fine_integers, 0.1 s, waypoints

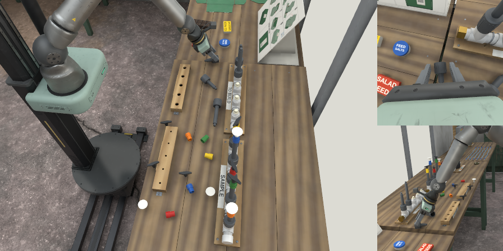R 613 307 46, 53 18 -83, 32 -95 0, 47. Camera 700 -746 959, -13 57 -81, 99 15 -5
61307,30718,4558,-28782,-4784,-8793,4716

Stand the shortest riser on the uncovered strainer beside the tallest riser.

61280,30831,2959,-28706,-4856,-8757,4716
